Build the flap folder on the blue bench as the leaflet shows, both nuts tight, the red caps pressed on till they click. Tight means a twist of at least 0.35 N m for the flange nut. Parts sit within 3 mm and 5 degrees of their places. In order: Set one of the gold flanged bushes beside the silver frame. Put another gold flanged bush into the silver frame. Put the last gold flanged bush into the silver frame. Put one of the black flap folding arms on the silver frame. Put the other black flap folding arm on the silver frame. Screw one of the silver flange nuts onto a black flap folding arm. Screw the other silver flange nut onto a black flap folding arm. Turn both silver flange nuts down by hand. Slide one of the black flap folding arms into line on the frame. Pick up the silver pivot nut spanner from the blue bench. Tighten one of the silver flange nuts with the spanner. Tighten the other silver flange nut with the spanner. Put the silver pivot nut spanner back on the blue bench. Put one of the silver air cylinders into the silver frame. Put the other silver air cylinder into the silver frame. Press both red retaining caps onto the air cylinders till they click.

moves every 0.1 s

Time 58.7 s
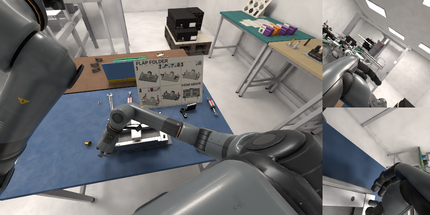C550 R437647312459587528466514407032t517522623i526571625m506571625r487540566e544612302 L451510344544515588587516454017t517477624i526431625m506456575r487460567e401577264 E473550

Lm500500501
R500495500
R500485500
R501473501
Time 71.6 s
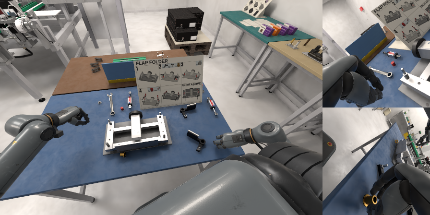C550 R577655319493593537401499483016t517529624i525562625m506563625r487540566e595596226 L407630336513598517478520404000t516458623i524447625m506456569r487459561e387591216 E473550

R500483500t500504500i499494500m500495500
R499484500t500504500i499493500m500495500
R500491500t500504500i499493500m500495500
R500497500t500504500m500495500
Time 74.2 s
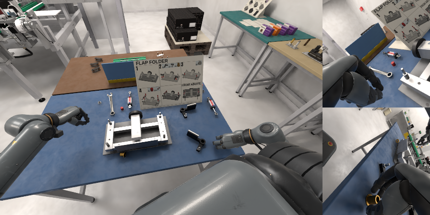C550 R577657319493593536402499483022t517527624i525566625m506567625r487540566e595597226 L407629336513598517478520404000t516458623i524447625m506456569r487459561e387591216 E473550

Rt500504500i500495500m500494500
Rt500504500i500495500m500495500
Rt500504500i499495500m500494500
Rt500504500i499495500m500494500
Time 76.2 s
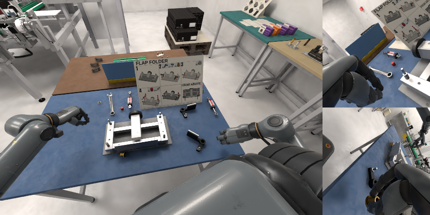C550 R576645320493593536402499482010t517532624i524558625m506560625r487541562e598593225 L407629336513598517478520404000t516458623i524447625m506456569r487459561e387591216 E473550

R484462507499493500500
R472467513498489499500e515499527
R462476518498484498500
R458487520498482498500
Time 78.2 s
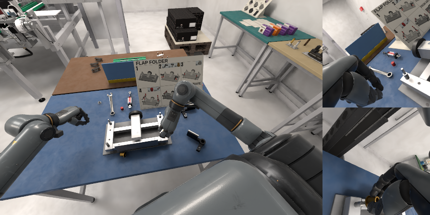C550 R505634324472595511467500406010t517532624i524558625m506559626r487541560e589602292 L407630336513598517478520404000t516458623i524447625m506456569r487459561e387591216 E473550

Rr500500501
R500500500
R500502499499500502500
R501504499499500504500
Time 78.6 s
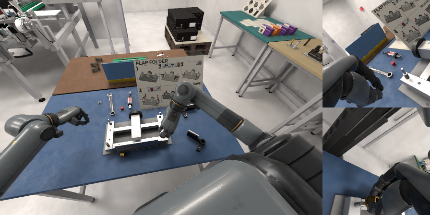C550 R505635324470595510466499406010t517531624i524558625m506559626r487541561e589602291 L407630336513598517478520404000t516458623i524447625m506456569r487459561e387591216 E473550

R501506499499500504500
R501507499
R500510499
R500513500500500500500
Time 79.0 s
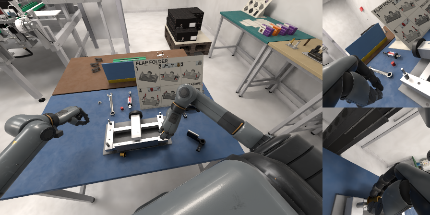C550 R505637324467594509467497406010t517532624i524557625m506560626r487541561e589603289 L407629336513598517478520404000t516458623i524447625m506456569r487459561e387591216 E473550

R500515500
R500519500t501506499m500495498
R498521500i500498499r500500499
R499515500t500508498m500497499
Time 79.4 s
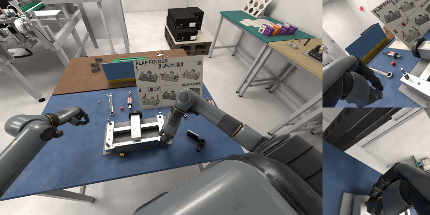C550 R505644324467594509466497406010t518531624i524556624m506558625r487541561e589604288 L407630336513598517478520404000t516458623i524447625m506456569r487459561e387591216 E473550

R499509498i500499500
hold
hold
hold
R499492499
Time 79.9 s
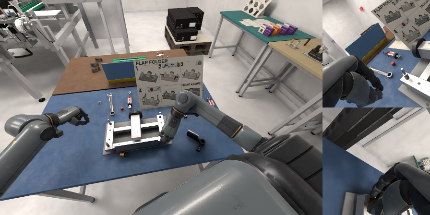C550 R505646324467594509466497406009t517530624i524556624m506558625r487541560e589604287 L407629336513598517478520404000t516458623i524447625m506456569r487459561e387591216 E473550

R499484498
R499479498e500499502
R499478499
R499480499
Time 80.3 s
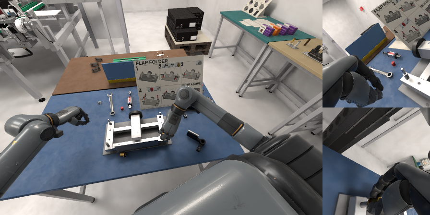C550 R505639324467594509466497406009t517531624i524556624m506559626r487541560e589603288 L407629336513598517478520404000t516458623i524447625m506456569r487459561e387591216 E473550

R499483499
R499490500
hold
hold
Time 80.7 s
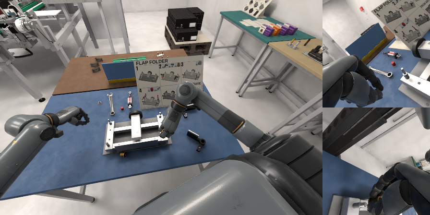C550 R505634324467594509467497406008t517532624i524556624m506560626r487541560e589603290 L407630336513598517478520404000t516458623i524447625m506456569r487459561e387591216 E473550

hold
R501501501498500499500
R501502501496500497500
R500502502494500496500
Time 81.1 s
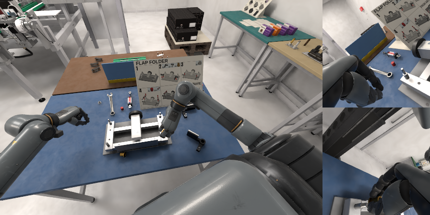C550 R505635324470595505466495406008t517532624i524556624m506560626r487541560e589603291 L407629336513598517478520404000t516458623i524447625m506456569r487459561e387591216 E473550

R499502502494500496500
R499502501495500496500
R500502501496500497500e497496508
R501502501497500498500
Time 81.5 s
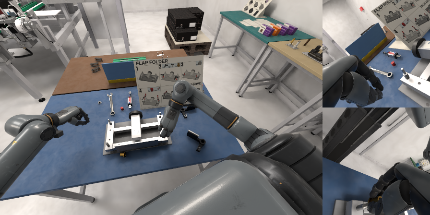C550 R505636325475597498466489407008t517532624i524556624m506560626r487541560e586602295 L407630336513598517478520404000t516458623i524447625m506456569r487459561e387591216 E473550

hold
hold
hold
R500504499
R500509499
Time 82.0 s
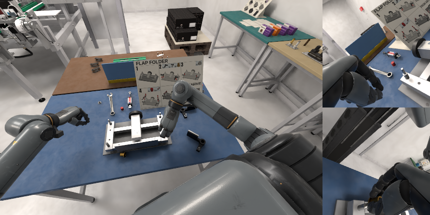C550 R505637324475597498466489407008t517532624i524556624m506560626r487541560e586602295 L407630336513598517478520404000t516458623i524447625m506456569r487459561e387591216 E473550

R500512500
R500513500
R500514500
R500515500
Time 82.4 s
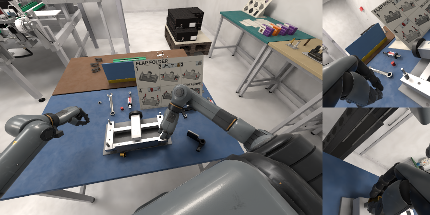C550 R505643325475597498466489407008t517532624i524556624m506560626r487541560e586603294 L407630336513598517478520404000t516458623i524447625m506456569r487459561e387591216 E473550

R500516499
R500514499
R500509499
hold
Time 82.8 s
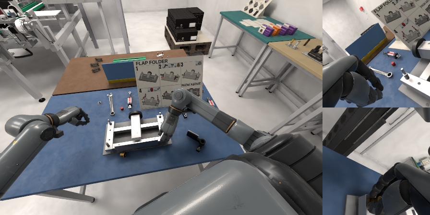C550 R505647325475597498466489407008t517532623i524556624m506560626r487541560e585604294 L407630336513598517478520404000t516458623i524447625m506456569r487459561e387591216 E473550

hold
hold
Rt499504499m500496498
Rt500501500m500499500
Rt500499500i500501500m500501500
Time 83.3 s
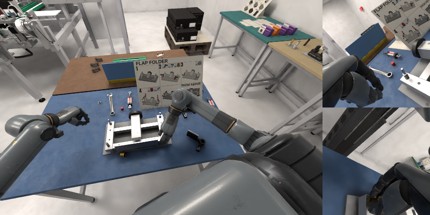C550 R505647325475597498466489407008t516532623i524556624m506560626r487541560e586603294 L407630336513598517478520404000t516458623i524447625m506456569r487459561e387591216 E473550

Rt500498500i500502500m500501500
Rt500498500i500503500m500502500
Rt500497500i500503500m500503500
Rt500493500i501507500m500507499r500500501
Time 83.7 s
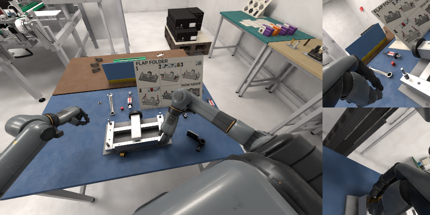C550 R505647325475597498466489407012t516531623i525558624m506563626r487541560e586603294 L407630337513598517478520404000t516458623i524447625m506456569r487459561e387591216 E473550

Rt501488501i501511501m500509499r500499504
Rt501486501i501510500m500506499r500499505
R500503501t501486501r500499504
Rt501487501i500502500r500500503
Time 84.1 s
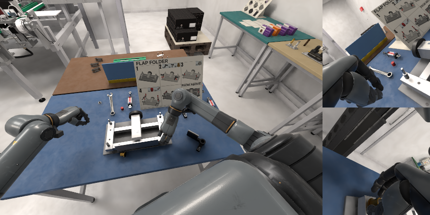C550 R505647325475597498466489407028t516525622i526569624m506571625r487540565e586604294 L407630337513598517478520404000t516458623i524447625m506456569r487459561e387591217 E473550

Rt501488501
R501502502t501489502
R501494502t501489502
R500484502
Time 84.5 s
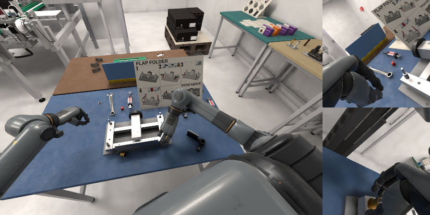C550 R505646325475597498466489407038t517515624i526570625m506571625r487540566e586603294 L407630336513598517478520404000t516458623i524447625m506456569r487459561e387591216 E473550

R499470501t500504500
R500463499t500510500
R500468499
R500478500e506488510
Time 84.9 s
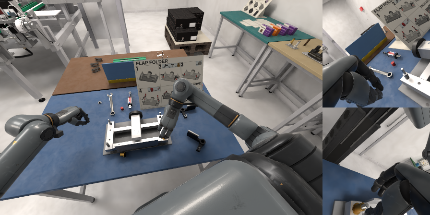C550 R505634325475597498466489407033t517520624i526570625m506571625r487540566e587600297 L407630336513598517478520404000t516458623i524447625m506456569r487459561e387591216 E473550

R500489500
hold
hold
hold
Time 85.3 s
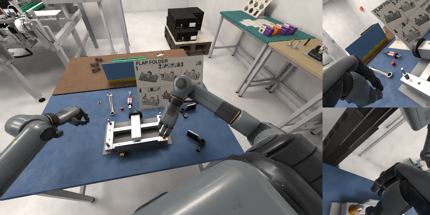C550 R505630324475597498466489407030t517523624i526570625m506571625r487540566e588598298 L407630336513598517478520404000t516458623i524447625m506456569r487459561e387591216 E473550

L506500495503503502500t501498499i500502499
L513500490506507505500t500504500i500497500m500500501r500500501
L522500484509512508500t500515500i501487501m500500504r500501504
L528500479511515510500t500521500i502481501m500500505r500501505
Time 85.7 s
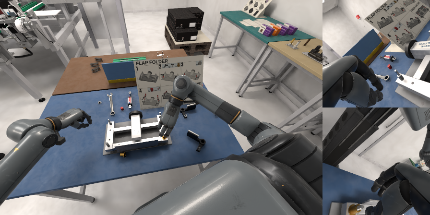C550 R505630324475597498466489407030t517523624i526570625m506571625r487540566e589598298 L410630334510597522470524408000t516460623i524445625m506456570r487459562e387591211 E473550

L531501476513517512500t500518500m500500504
L533501475514519513500t500510500r500500502
L534502474514520513500t500503500
L533502475514519512500
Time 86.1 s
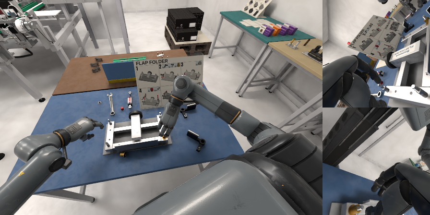C550 R505630325475597498466489407030t517523624i526570625m506571625r487540566e588598298 L426630323499591542439533428021t516480623i526427625m506456575r487460567e387590200 E473550

L533502475514519512500t501499500i500501499
L533502475514519513500
L533503475514519513500
L532506476514519512500
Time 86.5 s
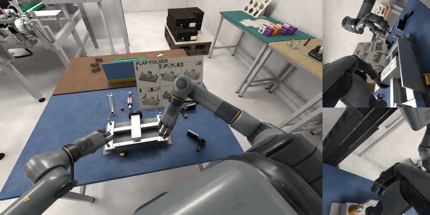C550 R505630325475597498466489407030t517523624i526570625m506571625r487540566e588598298 L438630314497581559418532453020t517479623i526428625m506456575r487460567e387586193 E473550

L529515478513517511500
L524525480511515510500
L517532486507511507500
L509535493504506504500
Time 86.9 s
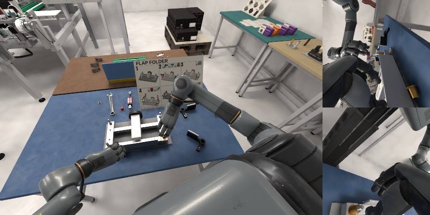C550 R505630325475597498466489407030t517523624i526570625m506571625r487540566e588598298 L451640305501568574404522481020t517479623i526428625m506456575r487460567e387585191 E473550

L505530497
L502522499
L500511499
hold
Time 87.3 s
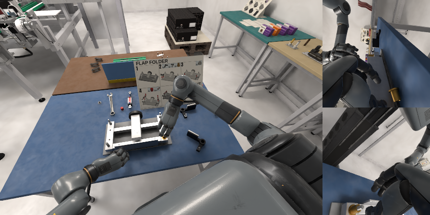C550 R505630324475597498466489407030t517523624i526570625m506571625r487540566e588598298 L452649304502567575404521483020t517479623i526428625m506456575r487460567e388589192 E473550

L500500500
hold
L500501501
L499505502
L499510504499501500500
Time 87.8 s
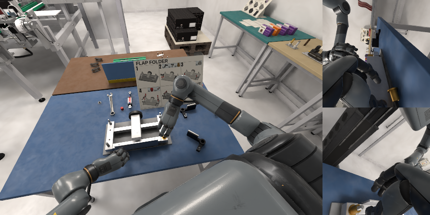C550 R505630325475597498466489407030t517523624i526570625m506571625r487540566e588598298 L452650304502567574404521483020t517479623i526428625m506456575r487460567e388589193 E473550

L499515505
L498518506
L499516505499500500500
L499511503
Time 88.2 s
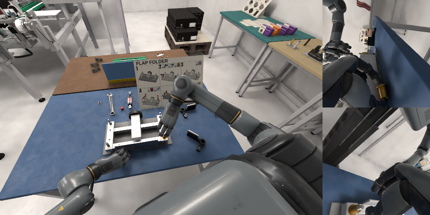C550 R505630324475597498466489407030t517523624i526570625m506571625r487540566e588598298 L451657306502568574404521484020t517479623i526428625m506456575r487460567e388591198 E473550

L500505501
hold
hold
hold
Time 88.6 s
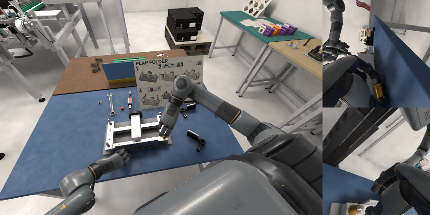C550 R505630325475597498466489407030t517523624i526570625m506571625r487540566e588598298 L451658307502568573404521484020t516479623i526428625m506456575r487460567e388591199 E473550

L500501500500502499500t501501501
L499501500500504498500
L499501500500505497500
L498501501500504497500
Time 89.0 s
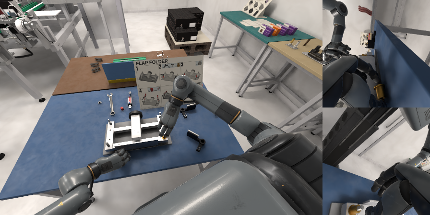C550 R505630325475597498466489407030t517523624i526570625m506571625r487540566e588598298 L451658307508567573403524489020t516479624i526428625m506456575r487460567e384586204 E473550

hold
L499502500499501500500t502501500
hold
Lt502502500
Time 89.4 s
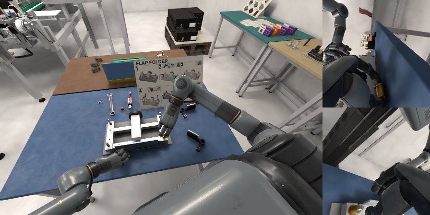C550 R505630325475597498466489407030t517523624i526570625m506571625r487540566e588598298 L451658307509568573403524490019t516478624i526428625m506456575r487460567e382583207 E473550

Lt502497500i500501500
Lt501495500i500504500
hold
Lt501495500i500503500
Lt501496500i500503500
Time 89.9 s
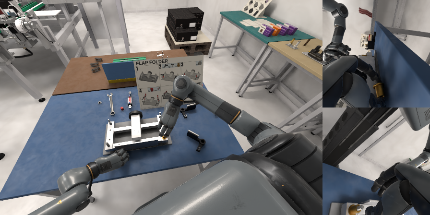C550 R505630325475597498466489407030t517523624i526570625m506571625r487540566e588598298 L451658307509568573403524490013t516474624i525432625m506456575r487460567e382583207 E473550

Lt501496500i500503500
Lt501496500i500504500
Lt501496500i500504500
Lt501496500i500504500
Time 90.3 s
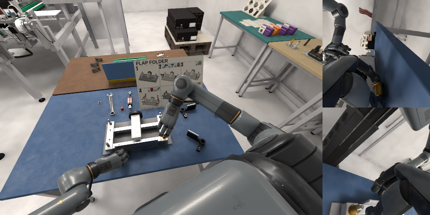C550 R505630325475597498466489407030t517523624i526570625m506571625r487540566e588598298 L451659307510568573403524490007t516469624i525436625m506456575r487460567e382583208 E473550

Lt501500500i500501500
Lt501496499i500504499m500500499r500500499
Lt501492497i499508497m500500497r500500497
L500499500t501491497
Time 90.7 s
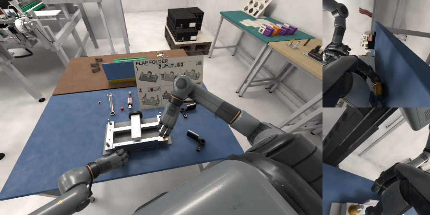C550 R505630325475597498466489407030t517523624i526570625m506571625r487540566e588598298 L451659307510568573403524490005t516468623i525437625m506456573r487460566e382583208 E473550

L499494497t501491498i499508498m500500497r500500497
L499489494t501494499i499506499m500500497r500500497
L497487491t502497499i500503499m500500497r500500497
L496489491t502498499i500503499m500500497r500500497
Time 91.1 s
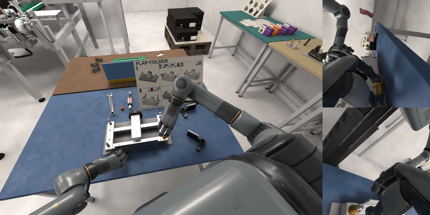C550 R505630324475597498466489407030t517523624i526570625m506571625r487540566e588598298 L450655304509568573403524490004t516467623i525438625m506456569r487460562e381580205 E473550

L498493494r500499498
Lr500499500
Lt500496500
hold
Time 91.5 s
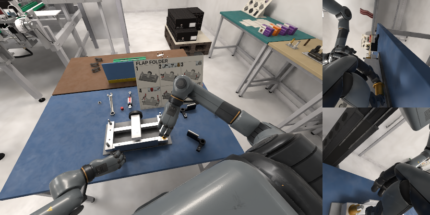C550 R505630324475597498466489407030t517523624i526570625m506571625r487540566e588598298 L450653303510568573403524490005t517468623i525438624m506456568r487459560e381579203 E473550

L498500500
L491499498
L481498496498500500500
L468498493497500499500e486461514
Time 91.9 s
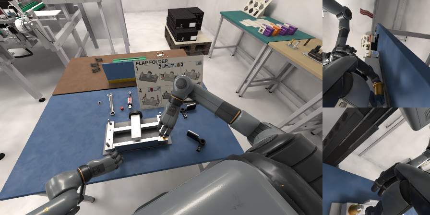C550 R505630325475597498466489407030t517523624i526570625m506571625r487540566e588598298 L447653302510568573403524490004t516468624i525437624m506456568r487459561e379574205 E473550

L458497492497500499500e487455516
L452496493496500500500t501496499m500500501e491458512
L451496494495500500500t501495499i500504499e494463509
L450497498493499499500t501494498i499505498m500500499r500500499
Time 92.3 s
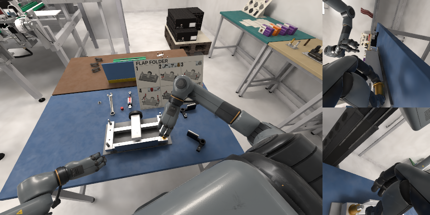C550 R505630324475597498466489407030t517523624i526570625m506571625r487540566e588598298 L426651299510573568404524488004t516468624i525437625m506456568r487459561e374555210 E473550

L450497505492499498500i499506498m500499498r500499498
L451498514491500498500t501493498i499507498m500500497
L454500521490500498500t502492498i500508498m500500497r500499498
L457501528489499497500t502494498i500506498m500499498r500499498
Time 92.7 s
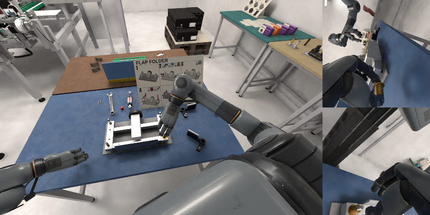C550 R505629325475597498466489407030t517523624i526570625m506571625r487540566e589598299 L407650302511579560404525485004t516467623i525438624m506456566r487458559e374549218 E473550

L461501532488498497500t502497499i500503499r500500499e505499541
L462501535488498497500i500502500m500500502r500501501e508505542
L464502535489498497500i500503500m500501503r500501502e510516538
L473509528491499498500r500501502
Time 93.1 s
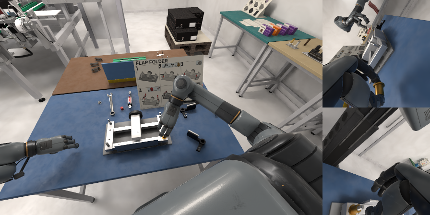C550 R505630324475597498466489407030t517523624i526570625m506571625r487540566e588598298 L388651317515589543406527478005t517468623i525437625m506456566r487458558e377553235 E473550

L482515521495499500500t500497500m500500502r500500502
L491517512t500496499i500504498
L497513505t501495499i500505498
L500507501i500504499m500500499r500500499
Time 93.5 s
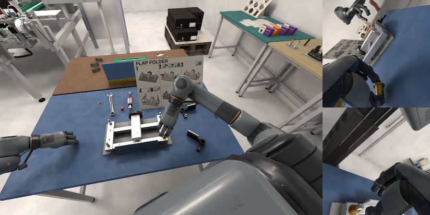C550 R505630324475597498466489407030t517523624i526570625m506571625r487540566e589598298 L384658323515591539407526476005t516468623i525438624m506456568r487458560e381562243 E473550

Lt501497499i500503499
Lt502496499i500504499
Li500505499
Lt502496499i500504499
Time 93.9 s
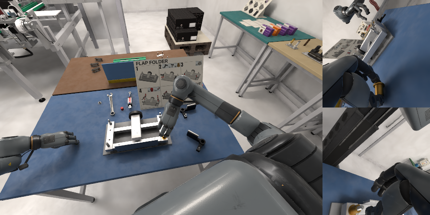C550 R505630325475597498466489407030t517523624i526570625m506571625r487540566e588598298 L384658324515591540407526476004t516467623i525437625m506456567r487458559e381562244 E473550

L500502500t500499500i500502500
L500503500t500501500i500499500
Lt500502500i500499500e500505498
Lt500503500i500498499
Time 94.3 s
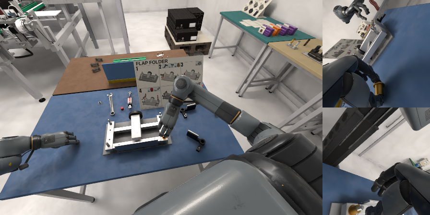C550 R505630325475597498466489407030t517523624i526570625m506571625r487540566e588598299 L384658324515591540406526476005t515467623i525436625m506456567r487458559e381563244 E473550

Lt500504500
Lt501510501i501494500m500500501r500500501
Lt501514501i500492500m500500504r500501504
L499501500t502516502i501495501m500500506r500501505
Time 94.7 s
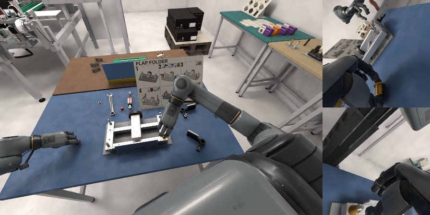C550 R505630325475597498466489407030t517523624i526570625m506571625r487540566e588598298 L384658324515591540406526476011t515470622i526430624m506456568r487459561e381563243 E473550

L498493499t502516502m500500505r500501505
L498485499499499499500t502514502m500500504
L498481500495493494500t501505501i500501500r500500502
L498483501491486489500t500496500
